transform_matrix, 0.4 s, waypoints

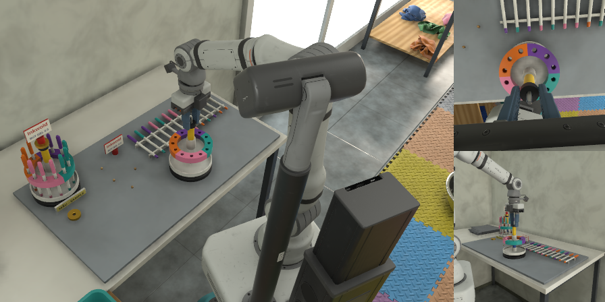R 416 134 197, 0 0 -100, 42 -91 0, 27. Base. Camera -464 499 1033, 62 -35 -70, -43 -90 6
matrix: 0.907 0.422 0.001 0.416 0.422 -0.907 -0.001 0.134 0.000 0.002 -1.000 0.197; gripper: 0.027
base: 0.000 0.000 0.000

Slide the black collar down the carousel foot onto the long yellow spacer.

gripper: 0.040
base: 0.000 0.000 0.001
